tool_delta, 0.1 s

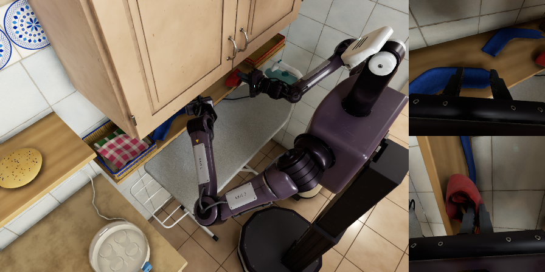R 155 948 1034, -70 21 68, -15 -98 15, 7. L -59 911 849, -26 50 83, 96 0 29, 44. Base. Camera 2140, -1 81 58, 100 2 0

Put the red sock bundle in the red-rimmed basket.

R489514500498499500499 L500500500 B500500500
